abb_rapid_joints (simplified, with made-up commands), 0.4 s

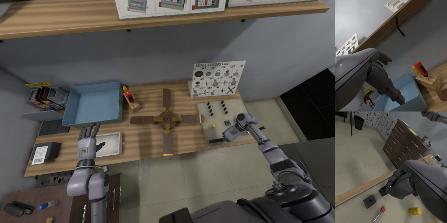R joints -11 45 79 78 -92 -123, 225 -491 57, -3 -1 -100, -35 94 0, 0, tips 16 38 124, 21 53 125, 5 53 125, -11 40 61, -27 38 56. L joints -25 17 131 12 -23 4, 448 280 328, 70 -12 -71, -70 12 -71, 96, tips 15 12 123, 26 -105 124, 5 -106 125, -16 -106 122, -40 -102 103. Torso joints 625. Base. Head -18 66. Camera 217 -18 915, 39 -13 -91, -31 -95 0
T_ROB_R: MoveAbsJ [-11.5,45.1,78.9,78.3,-91.9,-122.8], v10, fine, tool0;
T_ROB_R: g_MoveTo 0.0;
T_ROB_R: Set_thumb [15.7,38.3,124.2];
T_ROB_R: Set_index [20.9,52.9,125.2];
T_ROB_R: Set_middle [5.0,53.0,125.3];
T_ROB_R: Set_ring [-11.4,40.2,61.2];
T_ROB_R: Set_little [-27.1,37.5,55.6];
T_ROB_L: MoveAbsJ [-24.7,16.9,131.4,12.1,-23.2,3.8], v10, fine, tool0;
T_ROB_L: g_MoveTo 96.0;
T_ROB_L: Set_thumb [15.0,12.0,123.1];
T_ROB_L: Set_index [25.9,-105.5,124.4];
T_ROB_L: Set_middle [5.0,-106.2,125.3];
T_ROB_L: Set_ring [-16.1,-106.3,121.7];
T_ROB_L: Set_little [-39.7,-102.0,103.2];
Set_torso [624.8];
Set_base [0.0,0.0,0.0];
Set_head [-18.0,66.0];

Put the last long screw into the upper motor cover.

T_ROB_R: MoveAbsJ [-13.0,47.0,81.5,80.3,-91.5,-121.2], v30, fine, tool0;
T_ROB_R: Set_thumb [15.7,45.3,122.2];
T_ROB_R: Set_index [21.0,48.6,123.6];
T_ROB_R: Set_middle [5.0,49.5,123.5];
T_ROB_R: Set_ring [-11.5,41.2,56.5];
T_ROB_R: Set_little [-27.1,38.5,52.5];
T_ROB_L: MoveAbsJ [-24.7,16.9,131.4,12.1,-23.2,3.7], v10, fine, tool0;
T_ROB_L: Set_thumb [15.0,11.9,123.1];
T_ROB_L: Set_index [25.9,-105.4,124.4];
Set_head [-17.9,66.0];
